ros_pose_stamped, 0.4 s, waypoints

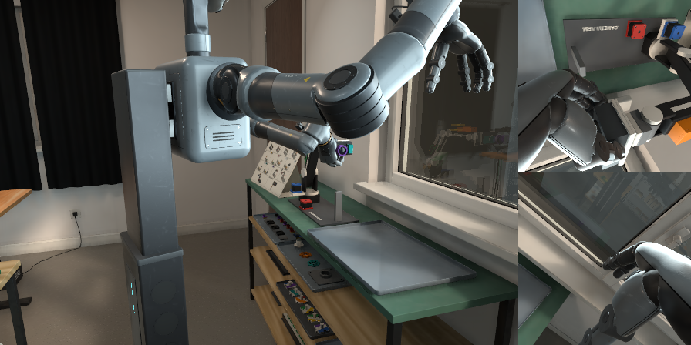R 457 -442 520, 0 1 -100, 98 -18 0, 96, tips 17 -13 122, 29 106 123, 6 107 125, -18 107 121. L 618 104 301, 91 41 3, -1 -6 100, 44, tips 19 -15 124, 26 -76 124, 6 -75 125, -15 -69 121. Base. Camera -317 -931 515, 49 84 -21, 86 -51 -2
right_pose: {position: {x: 0.4567, y: -0.4424, z: 0.5198}, orientation: {x: -0.768, y: -0.641, z: -0.003, w: 0.001}}
right_gripper: {position: 0.0960}
right_thumb: {thumb_x: 0.0169, thumb_y: -0.0127, thumb_z: 0.1219}
right_index: {index_x: 0.0291, index_y: 0.1060, index_z: 0.1235}
right_middle: {middle_x: 0.0056, middle_y: 0.1070, middle_z: 0.1246}
right_ring: {ring_x: -0.0180, ring_y: 0.1068, ring_z: 0.1211}
left_pose: {position: {x: 0.6185, y: 0.1036, z: 0.3013}, orientation: {x: 0.390, y: 0.575, z: 0.613, w: 0.376}}
left_gripper: {position: 0.0441}
left_thumb: {thumb_x: 0.0191, thumb_y: -0.0150, thumb_z: 0.1236}
left_index: {index_x: 0.0262, index_y: -0.0759, index_z: 0.1240}
left_middle: {middle_x: 0.0056, middle_y: -0.0753, middle_z: 0.1245}
left_ring: {ring_x: -0.0145, ring_y: -0.0688, ring_z: 0.1211}
base: {forward: 0.0000, left: 0.0000, turn_left: 0.000}

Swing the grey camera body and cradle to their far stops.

right_pose: {position: {x: 0.4561, y: -0.4403, z: 0.5207}, orientation: {x: -0.768, y: -0.641, z: -0.002, w: 0.000}}
right_thumb: {thumb_x: 0.0168, thumb_y: -0.0127, thumb_z: 0.1219}
right_index: {index_x: 0.0291, index_y: 0.1059, index_z: 0.1235}
left_pose: {position: {x: 0.6198, y: 0.1061, z: 0.3006}, orientation: {x: 0.383, y: 0.596, z: 0.593, w: 0.383}}
left_gripper: {position: 0.0489}
left_thumb: {thumb_x: 0.0198, thumb_y: -0.0117, thumb_z: 0.1236}
left_index: {index_x: 0.0262, index_y: -0.0794, index_z: 0.1242}
left_middle: {middle_x: 0.0056, middle_y: -0.0775, middle_z: 0.1249}
left_ring: {ring_x: -0.0145, ring_y: -0.0719, ring_z: 0.1212}
base: {forward: 0.0000, left: 0.0000, turn_left: 0.001}
